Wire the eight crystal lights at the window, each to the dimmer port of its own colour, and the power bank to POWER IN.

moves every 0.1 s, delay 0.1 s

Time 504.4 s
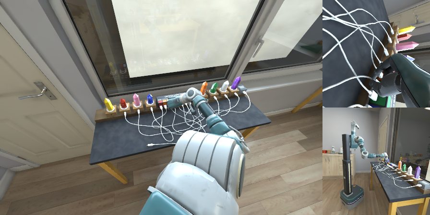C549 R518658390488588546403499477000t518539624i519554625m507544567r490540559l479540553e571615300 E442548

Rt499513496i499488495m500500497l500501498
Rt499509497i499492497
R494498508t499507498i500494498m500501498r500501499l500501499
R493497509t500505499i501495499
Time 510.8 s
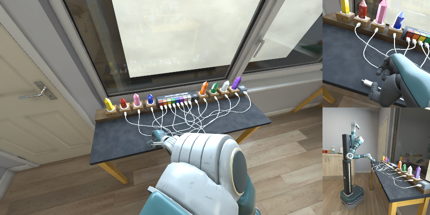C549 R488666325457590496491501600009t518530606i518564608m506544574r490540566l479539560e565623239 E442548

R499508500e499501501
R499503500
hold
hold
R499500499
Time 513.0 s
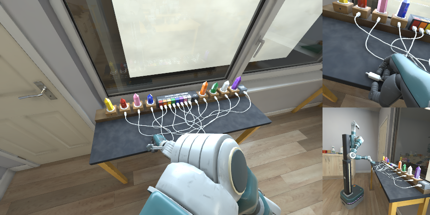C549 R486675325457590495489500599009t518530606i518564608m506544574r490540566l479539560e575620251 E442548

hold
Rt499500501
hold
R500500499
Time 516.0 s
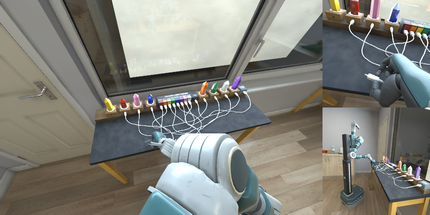C549 R486660326453588500508504600001t518535607i519557608m506545562r490543556l478542551e576619253 E442548

R481458510493519505500e471525519
R467472517493519504500e454535530
R457488521493519504500e443536537
R452498524493519504500e440530543
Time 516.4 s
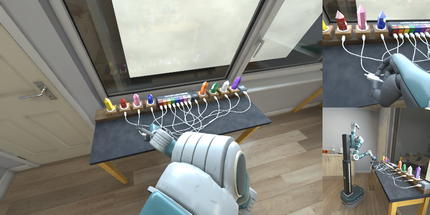C549 R473650333448585505533515593001t518535607i519557608m506545562r490543556l478542551e561631264 E442548

R452500524493519504500e439523539
R452501524494519504500e436518533
R452501523494519505500e439511533
R452501522494519505500e444503536
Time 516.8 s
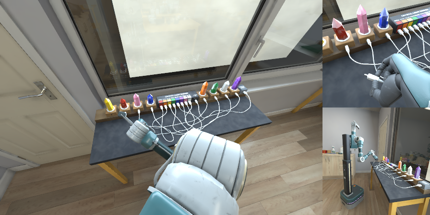C549 R454651343445582511555526579001t518535607i519557608m506545562r490543556l478542551e536639278 E442548

R453500523494519504500e446497535
R453500523494519504500e445493532
R453500522493518505500e446490530
R453501522493518505500e450485530
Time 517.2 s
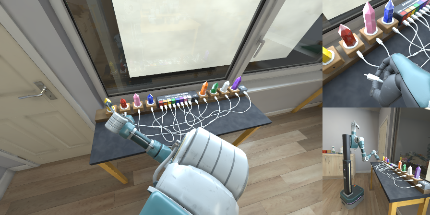C549 R435651353444581519572536559001t518535607i519557608m506545562r490543556l478542551e514636291 E442548

R454502522494519505500e452481529
R459506522494519505500e455479524
R466511520494519505500e458481514
R477518515494519505500e466486503
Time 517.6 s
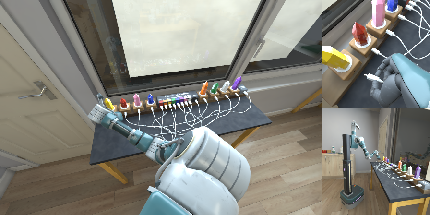C549 R420654361445579526581544538001t518535607i519557608m506545562r490543556l478542551e495629299 E442548

R487523510494518505500e475491498
R496523506495513504500
R499518504498507502500
R500510502
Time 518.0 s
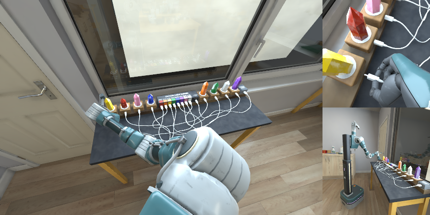C549 R417663365447579531585550519001t518535607i519557608m506545562r490543556l478542551e488626298 E442548

hold
hold
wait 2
R501499498
R502498498
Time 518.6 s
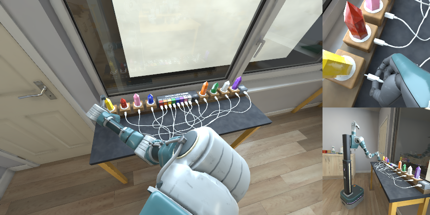C549 R417663365447579531585550519001t518535607i519557608m506545562r490543556l478542551e488626298 E442548

hold
hold
hold
R499497501
R498495504
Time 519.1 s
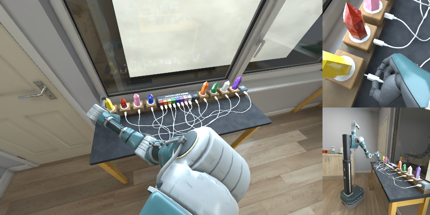C549 R417663365447579531585550519001t518535607i519557608m506545562r490543556l478542551e488626298 E442548

R498495505
R499498503
R500499502
R500499502
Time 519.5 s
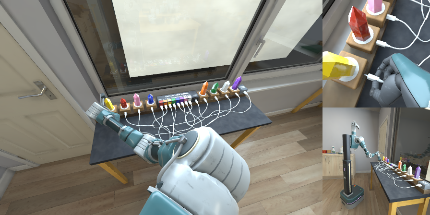C549 R416662367447579531585550519001t518535607i519557608m506545562r490543556l478542551e487625300 E442548

R500499502t502522485i505478482r500501500
R500499502
R500499502
R499498503
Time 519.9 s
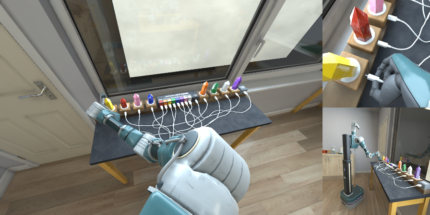C549 R416662368447579531585550519001t517535606i519557608m506545562r490543556l478542551e487625300 E442548

R499498502501501501500
hold
hold
hold
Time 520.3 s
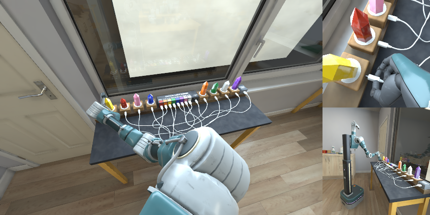C549 R416662368446578532584550518001t516535606i519557608m506545562r490543556l478542551e487624300 E442548

hold
R499498501500500500500t505524483i506476479
R499498502499502500500t505526482i506475478
R499498504498503499500i506474477
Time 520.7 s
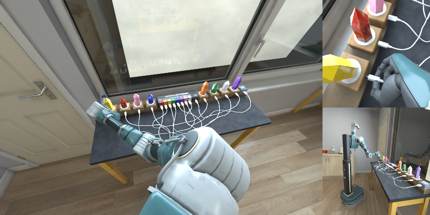C549 R416662368447578532585550517001t516535606i519557608m506545562r490543556l478542551e486624301 E442548

R498497505498504499500t506526481
R498497506498505500500
R498497506498505500500
R498497507498505500500
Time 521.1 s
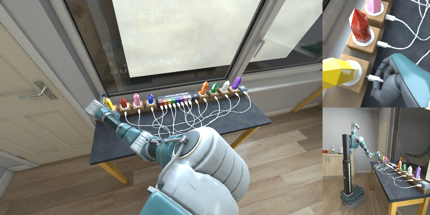C549 R416662369450580532586550510001t515536606i519558608m506545562r490543556l478542551e483622302 E442548

R498497508498504500500
R498497508
hold
hold
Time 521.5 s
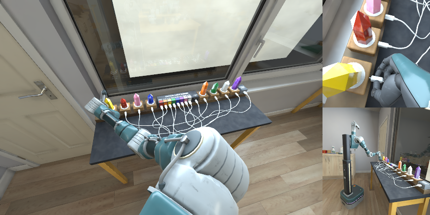C549 R415662371451581532586550506001t515536606i519558609m506545562r490543556l478542551e481620303 E442548

hold
R500498500t505520488i504479484
R500498499t502507496i501492495
R500498497t500499500i500501500
R500499496
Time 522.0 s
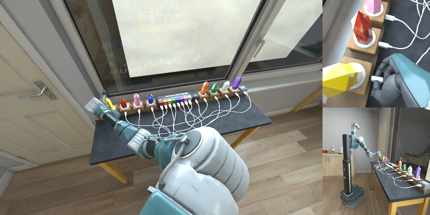C549 R415662371451581532586550506001t515535606i518558608m506545562r490543556l478542551e481620302 E442548

R501499492t500498500i500502500
R502500489501498500500t500497500i500502500
R502500487503496500500t500495500i499505499m500500502r500499501l500499501
R502500488503495501500t501497500i499505499m500499506r500500503l500500503
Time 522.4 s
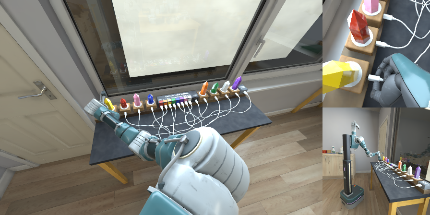C549 R416662367450580532586550509006t515532606i518561608m506545563r490543556l478542551e483623300 E442548

R502500489503494501500t502499500i499503499m500498507r500499505l500499504
R502500490503494501500m500499507r500497505l501497504
R501500493i500499500m500500506r500498505l501498505
Rr500499505
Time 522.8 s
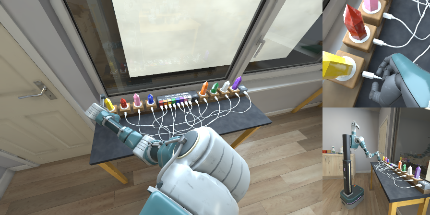C549 R416662364447579532585550517008t517530606i518564608m506543572r490540562l479539557e487626298 E442548

hold
Rl500500502
hold
R502500499t501504500i501495500m500500501
R503501500
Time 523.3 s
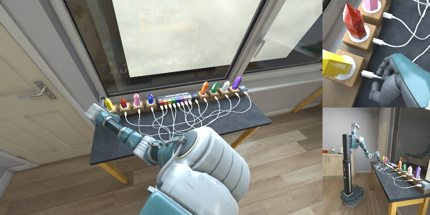C549 R416662364447579532585550517007t517531606i518563608m506543574r490540566l478539560e487626298 E442548

R503501501t500504500i500495500
Rt500502500i500496500
R500499500
R497498501t500502500
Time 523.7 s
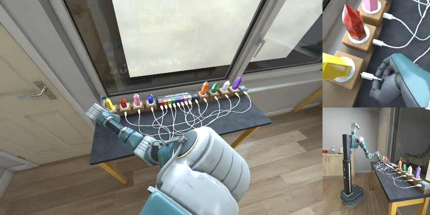C549 R417663365447579532585550517000t517535606i518557608m506543574r490540566l478539560e488626298 E442548

R497497503501500500500t500499500
R498498503t501502499i501495498m500500499r500500499l501500499
R499497505t501507496i502490495m500500497r500500497l501500497
R499497507t501513493i503485491
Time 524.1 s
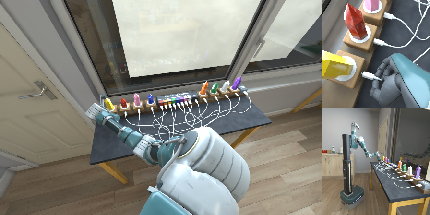C549 R416662366447579532585550517000t518536606i519555607m506543572r490540564l479539558e486625299 E442548

R499497508t501512494i502487493m500500497r500500497l501500497
Rt502510495i502490496m500500497r500500497l501500497
Rt501508495i501491496m500500497
Rt501507496i500492497m500500497r500500497l500500498
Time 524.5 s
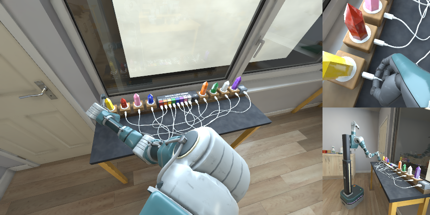C549 R416663366447579532585550517000t517538605i519553606m506543568r490540561l479539555e486625300 E442548

Rt501505498i501495499m500500497l500500498
Rt501503498i501496499m500500497r500501497l500500498
Rt501502499i501497500m500500497l500501498
R499497507t501501499i500498500m500501498l500501499
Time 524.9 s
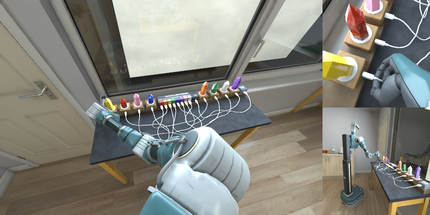C549 R416663366447579532585550517000t517537606i520553606m506543565r490541558l479540552e486625300 E442548

R499496510m500501501r499501501l500501501
R499496512t501501500i500499501m500501503r499501502l500500502
R499496513t501501500m500500504r500500503l500500503
Rm500500503r500500503
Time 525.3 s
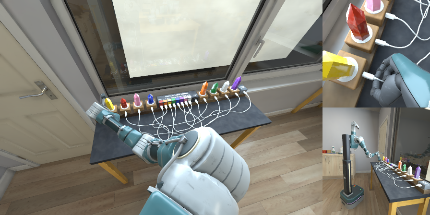C549 R416663368447579531585550517000t517536606i519554606m506544567r490541559l478540554e486625301 E442548

Rt501500500i500499501m500500503r500499503l501499502
Rl501499502
Ri500499501m500500502r500500502
Rm500500502l500500501
R500495511i500500501r500500501l500500501
R500495507t501499500i500502501m500500502r500500502l500500501
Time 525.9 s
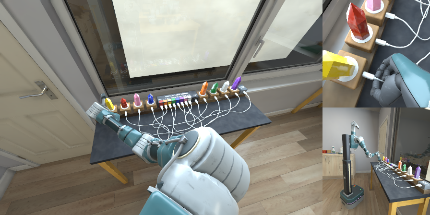C549 R416663368447579532585550517000t518536606i519555607m507544571r490541563l479539557e486625301 E442548

R500496503i499504501m500500502l500500502
R500497499t500499501i500504501m500500502r500500502
R501496497m500500502
R502491496i500503501e503500502
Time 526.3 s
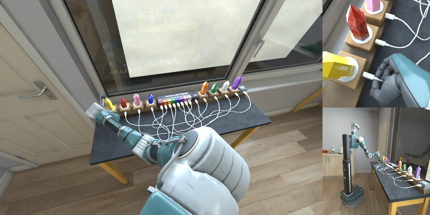C549 R416662366447578532585550517001t518535607i519558608m507544574r490541565l478539559e486625299 E442548

R502486495i499503501
R502483493i500501500
R501486493
Ri500499499
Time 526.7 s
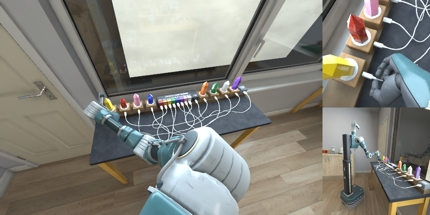C549 R416657364447578532585550517002t518535607i519560608m507544574r490541566l478539559e487625299 E442548

R500497498
hold
hold
R502490492t499494499i499505500
R504480485500499500500t499489501i498511500
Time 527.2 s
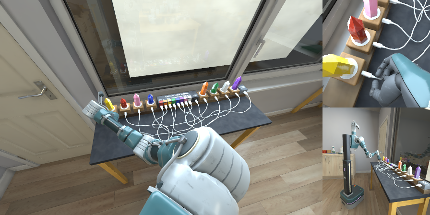C549 R416656364447578532585550517002t518535607i518560607m507544574r490541566l478539559e487625298 E442548

R509468477501495498500t499485500i498515500
R515463475502492496500t498484503i498516503
R530467478502489495500e524508505
R544476485502488494500i499505502e528513495
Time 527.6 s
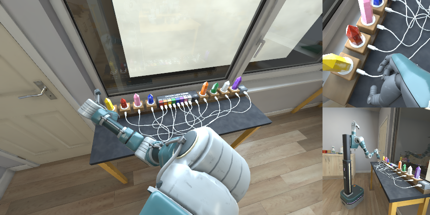C549 R423642355447580528584547526031t516516609i516579610m507544574r490541566l478539559e492628298 E442548

R555485494503488493500e528518481
R558491498503488493500t500499500e527518474
R559494500503488493500e533515480
R560495501503488494500e539512488
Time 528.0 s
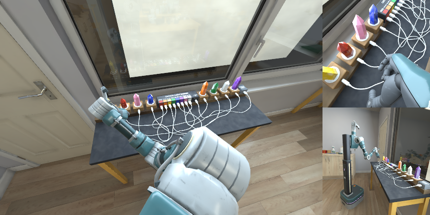C549 R442638353449583523582540541033t515514609i515580610m507544574r490541566l478539559e504635290 E442548

R560495501503488494500e546509494
R560496501502488493500e551505498
R559495500502489493500e554501498
R559495500503489494500e555499496
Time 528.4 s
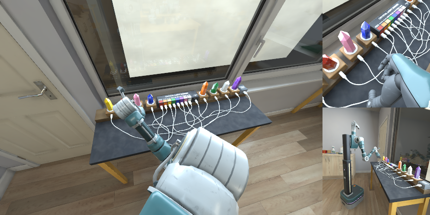C549 R469637354453587517576530557033t515513609i515580610m507544574r490541566l478539559e523637288 E442548

R558495500503488494500e556497492
R558495500502488494500e556493489
R558495500502488494500e555489485
R559495500503488494500e554487481
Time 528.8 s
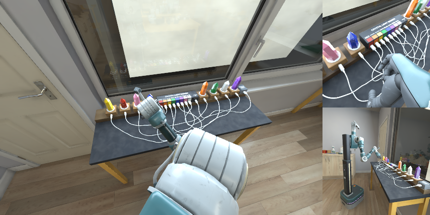C549 R492635354457589512567523570033t515513609i515580610m507544574r490541566l478539559e546635284 E442548

R559495500503488494500e551485476
R559495500503489494500e547483473
R558495500503489494500e543480470
R558496500503489493500
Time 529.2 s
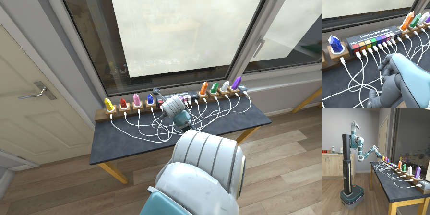C549 R513633354462592509558516580033t515513609i515580610m507544574r490541566l478539559e565628273 E442548

R557496500503488493500
R555496500502488494500
R549496500502489494500
R542496500503489494500
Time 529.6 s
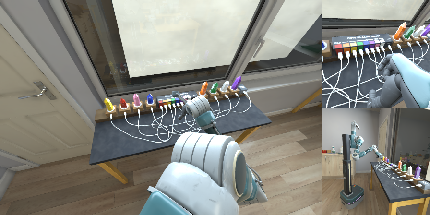C549 R535631355468594506544509589033t515513609i515580610m507544574r490541566l478539559e577619262 E442548

R533498499503488494500
R525498500503489494500
R514499500502493496500
hold
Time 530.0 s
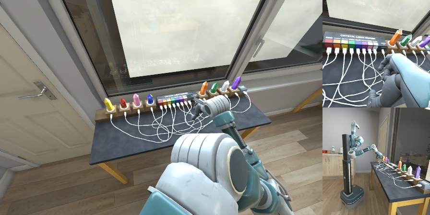C549 R548631355474596506530502595033t515513609i515580610m507544574r490541566l478539559e583613256 E442548

hold
hold
R499500499
hold
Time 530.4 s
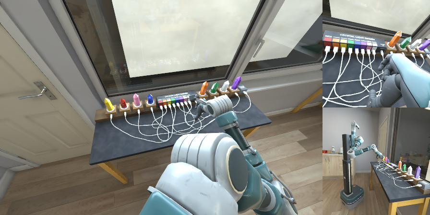C549 R549631355475597506529502596033t515513609i515580610m507544574r490541566l478539559e583613256 E442548

hold
hold
hold
hold
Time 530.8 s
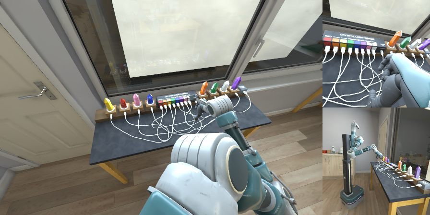C549 R549631355475597506529502596033t515513609i515580610m507544574r490541566l478539559e583613255 E442548

hold
hold
hold
hold
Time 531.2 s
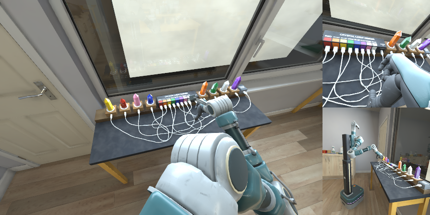C549 R549631355475597506529502596033t515513609i515580610m507544574r490541566l478539559e583613255 E442548

done
